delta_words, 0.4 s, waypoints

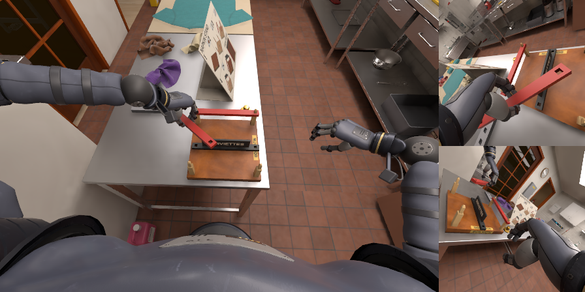R 332 502 305, -31 91 28, -68 -42 61, 34, tips 15 22 125, 24 71 126, 6 72 125, -10 40 66, -21 39 60. L -113 495 388, 0 100 0, -71 0 -70, 21, tips 15 -27 124, 24 -64 125, 6 -64 126, -10 -43 56, -22 -42 51. Base. Head 5 60. Camera 674, 0 87 50, 100 0 0

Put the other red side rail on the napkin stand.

R right 0t500500500i500501500r500500499l500500500 L right 76 down 5 near 87 ccw 27 close 15t501486496i499507498m499508497r500500500l500500500 B500500500 E500500
